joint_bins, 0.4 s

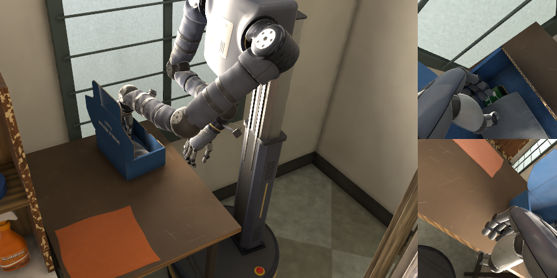R joints 13 16 -103 108 -29 -95 94, 178 27 59, 2 -3 -100, 99 11 2, 30, tips 15 24 124, 21 69 126, 4 69 125, -12 70 122, -27 72 109. L joints 44 -8 -85 66 42 -57 -2, 390 -193 84, -1 21 -98, -22 95 21, 30, tips 15 -24 124, 21 -69 126, 4 -70 126, -13 -70 122, -28 -72 109. Torso joints 889. Base. Camera 711 1093 1086, -37 -70 -61, -90 42 7

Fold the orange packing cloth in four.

128 128 128 128 128 128 128 79 128 128 128 128 128 128 128 128 128 128 128 128 128 128 128 123 173 143 207 114 133 147 80 128 128 128 128 128 128 128 128 128 128 128 128 128 128 128 128 128 128 128
